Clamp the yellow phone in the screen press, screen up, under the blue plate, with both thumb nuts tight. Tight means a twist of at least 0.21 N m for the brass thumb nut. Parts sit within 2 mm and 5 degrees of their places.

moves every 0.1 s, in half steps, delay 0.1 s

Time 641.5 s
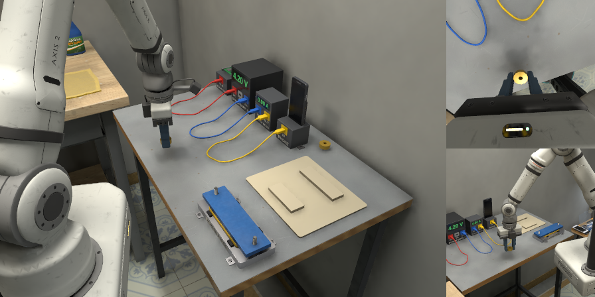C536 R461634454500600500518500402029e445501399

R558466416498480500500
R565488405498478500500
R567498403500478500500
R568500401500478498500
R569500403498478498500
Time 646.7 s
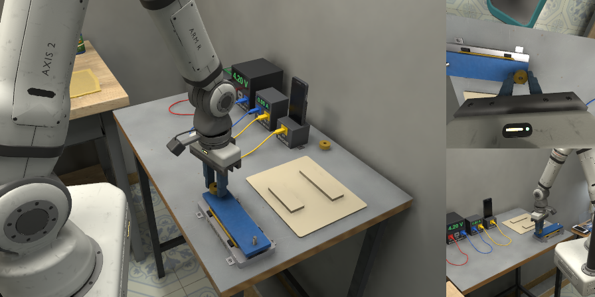C536 R494636406500600500442500581029e461495376

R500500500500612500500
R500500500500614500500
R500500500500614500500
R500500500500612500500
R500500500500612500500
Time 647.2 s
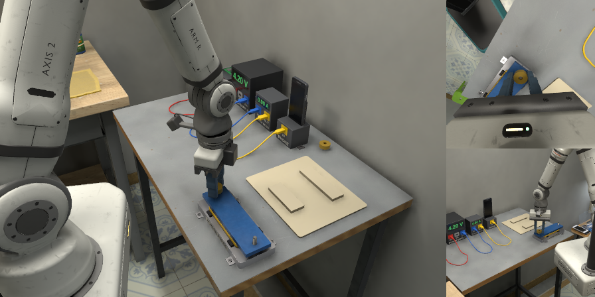C536 R494636406500600500550500587029e461495376

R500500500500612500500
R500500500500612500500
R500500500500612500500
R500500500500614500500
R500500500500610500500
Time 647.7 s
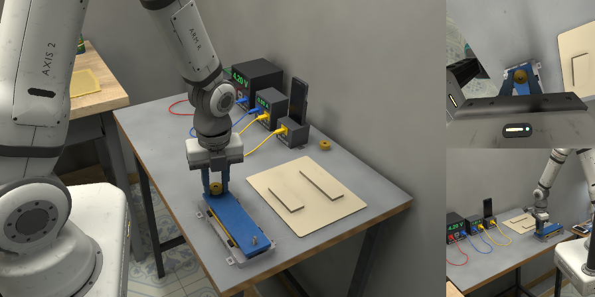C536 R494636406500600500600500502029e462495376

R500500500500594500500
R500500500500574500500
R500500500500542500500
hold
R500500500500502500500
